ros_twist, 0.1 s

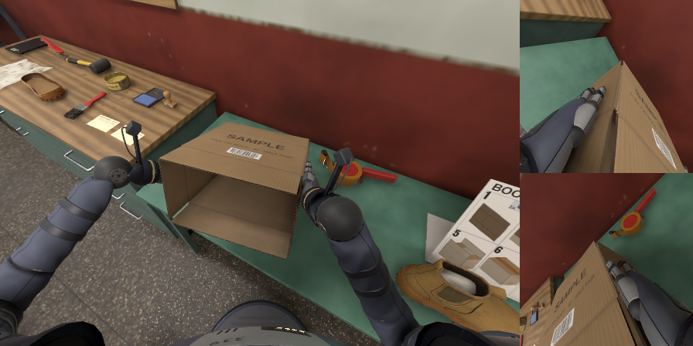R 456 -51 1029, 58 76 -29, 49 -61 -62, 33, tips 57 104 74, 26 146 92, 3 158 96, -19 149 91, -41 127 79. L 502 149 999, 3 -97 -26, -77 -19 61, 29, tips 55 -105 72, 27 -145 93, 4 -155 99, -18 -146 97, -40 -122 87. Base. Head 0 52. Camera 126 1 1461, 62 0 -79, 0 -100 0

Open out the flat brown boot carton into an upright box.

right_twist: {linear: {x: 0.139, y: -0.056, z: 0.102}, angular: {x: 0.19, y: 0.86, z: 0.27}}
right_gripper: {position: 0.018}
right_thumb: {thumb_x: 0.000, thumb_y: 0.000, thumb_z: 0.000}
right_index: {index_x: 0.000, index_y: 0.000, index_z: 0.000}
right_middle: {middle_x: 0.000, middle_y: 0.000, middle_z: 0.000}
right_ring: {ring_x: 0.000, ring_y: 0.000, ring_z: 0.000}
right_little: {little_x: 0.000, little_y: 0.000, little_z: 0.000}
left_twist: {linear: {x: 0.068, y: -0.036, z: 0.124}, angular: {x: 0.23, y: 0.88, z: 0.28}}
left_gripper: {position: 0.029}
left_thumb: {thumb_x: 0.004, thumb_y: 0.012, thumb_z: 0.011}
left_index: {index_x: 0.001, index_y: 0.005, index_z: 0.012}
left_middle: {middle_x: 0.000, middle_y: 0.000, middle_z: 0.000}
left_ring: {ring_x: 0.000, ring_y: 0.000, ring_z: 0.000}
left_little: {little_x: 0.000, little_y: 0.000, little_z: 0.000}
cmd_vel: {linear: {x: 0.000, y: 0.000}, angular: {z: 0.00}}
head: {pan: 0.00, tilt: 0.00}
